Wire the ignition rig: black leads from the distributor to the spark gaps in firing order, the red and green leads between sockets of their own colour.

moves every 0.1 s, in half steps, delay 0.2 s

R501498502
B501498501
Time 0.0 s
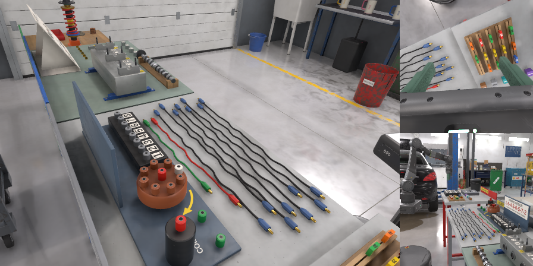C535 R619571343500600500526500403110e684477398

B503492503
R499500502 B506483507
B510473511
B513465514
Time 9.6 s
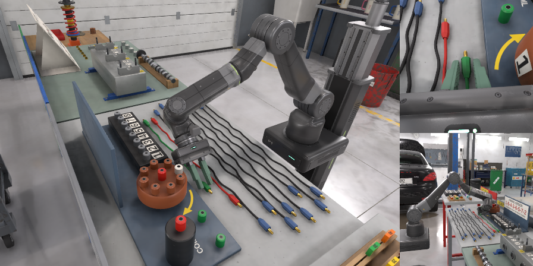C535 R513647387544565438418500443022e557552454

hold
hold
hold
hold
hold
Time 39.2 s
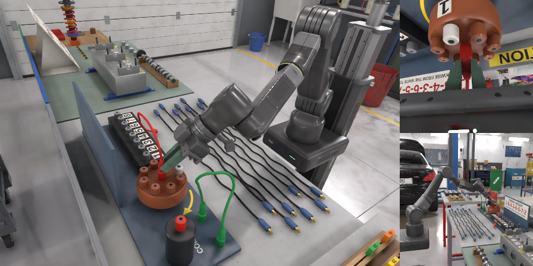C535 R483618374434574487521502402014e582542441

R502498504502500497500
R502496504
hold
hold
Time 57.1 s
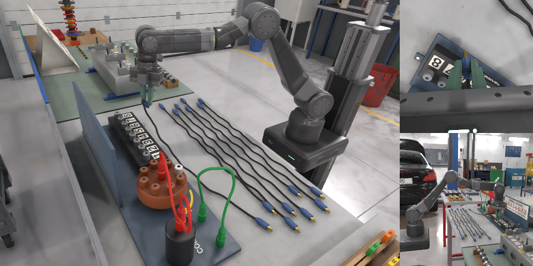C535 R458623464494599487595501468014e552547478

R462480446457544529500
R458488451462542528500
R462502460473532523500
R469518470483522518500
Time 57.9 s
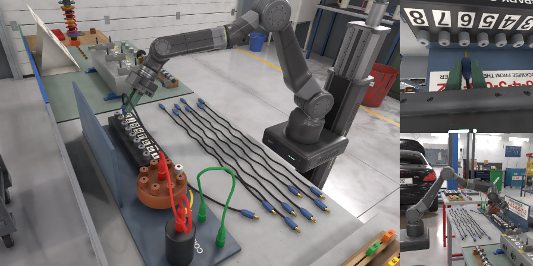C535 R443621444451575455568500427014e558542478

R502498501
hold
R502500501
R502504501
R499510502499500497500
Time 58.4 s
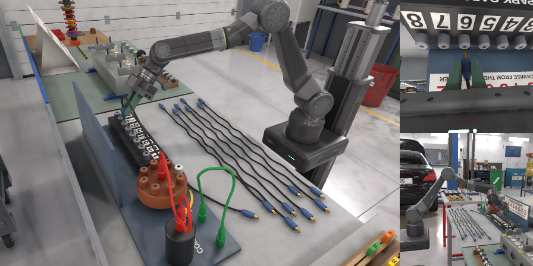C535 R443622444451575455568500426014e558542478

R499512502
R502512501
R503512499
R503514499
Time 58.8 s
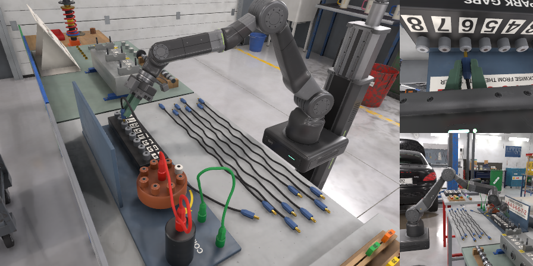C535 R442624444452575455568499426014e556543478

R502520501
R502526501501500498500
R500532500503500495500
R500538500
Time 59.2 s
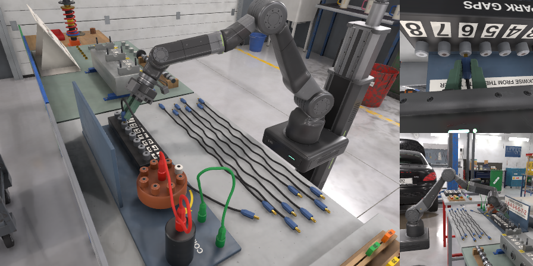C535 R442627444451575455568499426014e556544478

R500544500
R500544500506500494500
R500544500
R500542500
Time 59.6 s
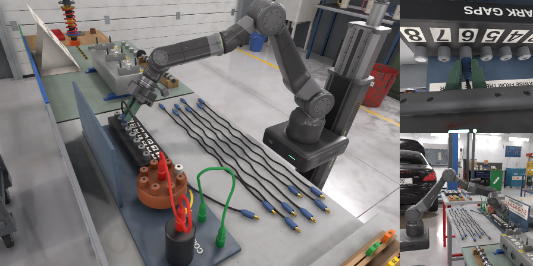C535 R442629444451574454568499427014e554545478

R500532500504500493500
R502518501503500495500
R502506501502500497500
R502496501501500498500
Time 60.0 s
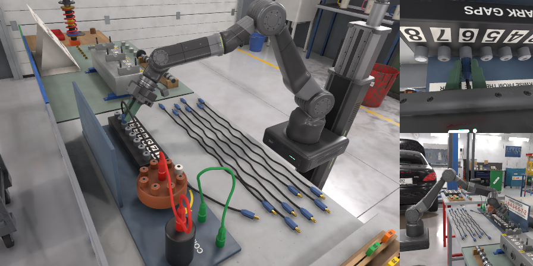C535 R442629444451575455568500427014e554545478

R502494501
hold
hold
R502494501499500502510
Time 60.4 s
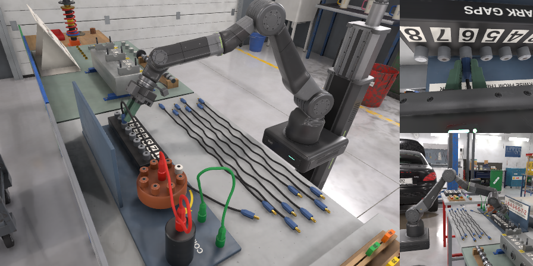C535 R442629444452576455568499427014e555545478

R502494501499500502509
hold
hold
hold
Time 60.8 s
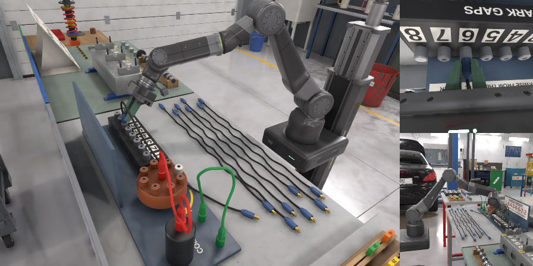C535 R442628444452575455568499427020e555545478

hold
R508494503
R515482510501502498500
R536464519503506495500
R562448522509512489500
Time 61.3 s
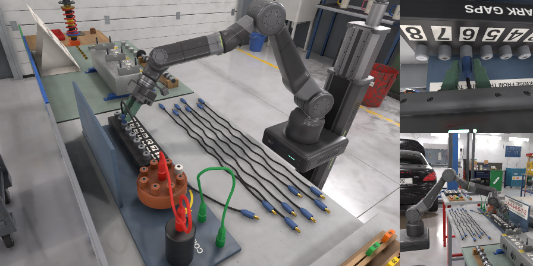C535 R442628444452575455568499427023e556544478

R593448509516522479500
R617468486523532469500
R631492462525538462500
R633508444525542454500
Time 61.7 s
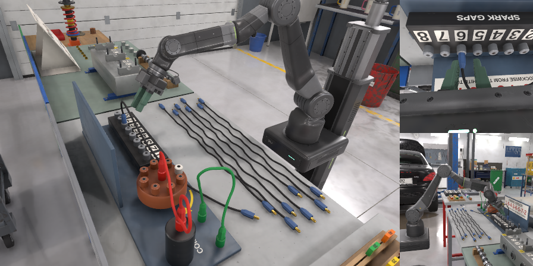C535 R455619448455582464561498421023e567535479

R630516427522544452500
R626520415519544450500
R617520402514544449500
R608518391508544448500
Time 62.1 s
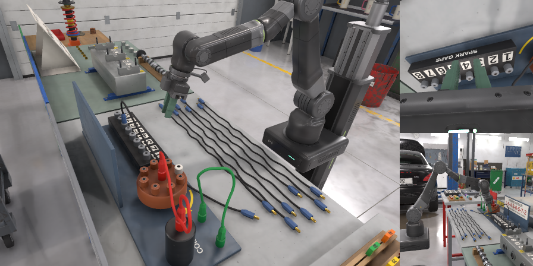C535 R482619437476597490534499406023e578531470

R598514380505544446500
R587512373500544445500
R578512364496544447500
R574510359491544448500
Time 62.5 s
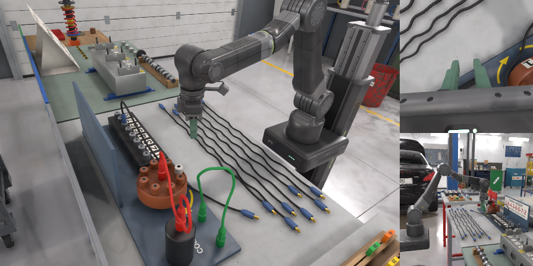C535 R504623415511599499502499400023e576537457

R570514364487542451500
R568524375485538454500
R559528400487532462500
R546528434489522476500
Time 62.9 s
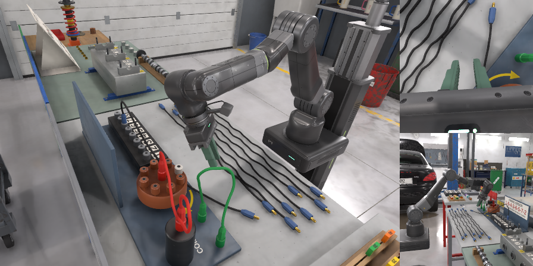C535 R520625386544589486470500405023e569548444

R528520466492512487500
hold
R504502498
hold
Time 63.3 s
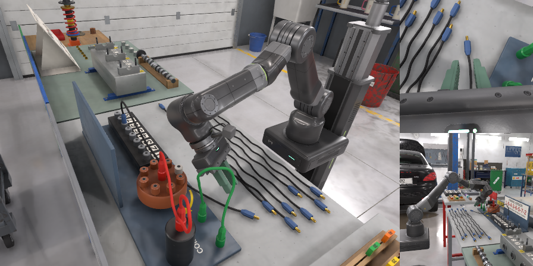C535 R529631370556578472455500411023e568553439

hold
R509510497
R521526490498500499500
R535544483499500497500
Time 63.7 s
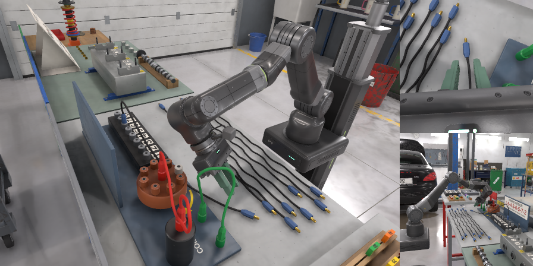C535 R530631370557577471454500411023e568553439

R542554480499500497500
R541552482
R536542485
R525528490
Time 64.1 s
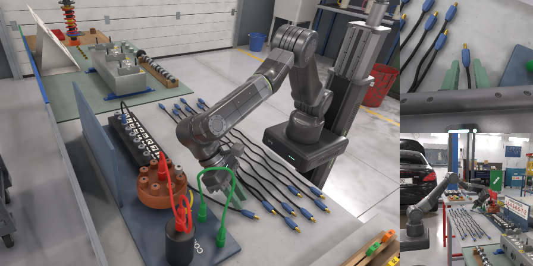C535 R537641366558576471454501411023e569554436

R513516494
R506506499
hold
hold
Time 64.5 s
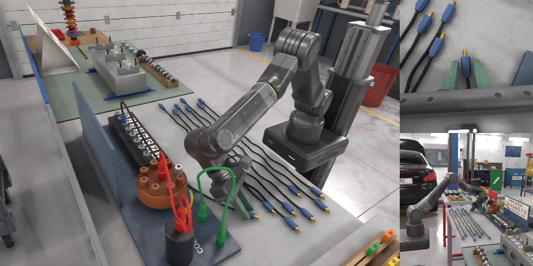C535 R542647364558576471454500411023e570556434

R502498501500500500477
hold
hold
hold
hold
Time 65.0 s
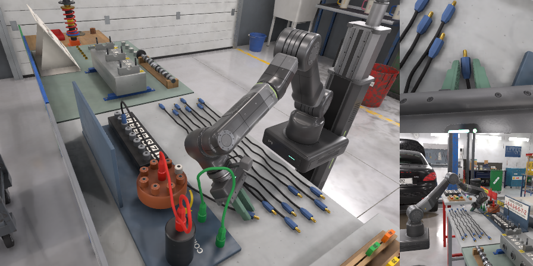C535 R542647363558576471454501411015e570556433

hold
hold
R501498503
R499498504
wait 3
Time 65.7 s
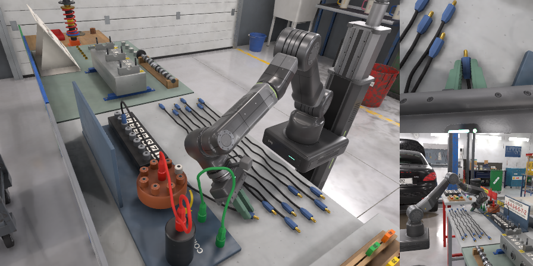C535 R542647364558576471454501411014e570556433

R497482505499494504500
R493466510502486511500
R489446517507474522500
R484432521510462528500
R480422523510452535500
